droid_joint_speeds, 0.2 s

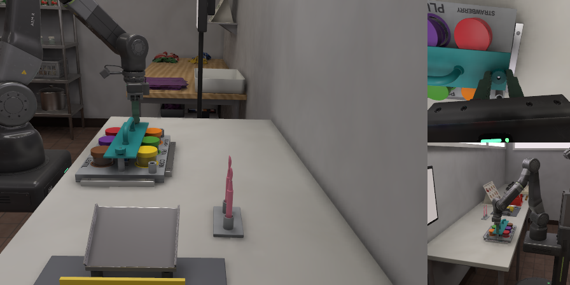R joints -38 21 111 0 47 -153, 371 160 949, 0 0 -100, -18 98 0, 26. Torso joints 453. Base. Camera 558 -971 1268, 6 94 -33, 100 -5 4

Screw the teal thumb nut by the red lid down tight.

[0.00, 0.00, 0.00, -0.01, 0.00, 2.01, 0.79, 0.000, 0.000, 0.000, 0.00]
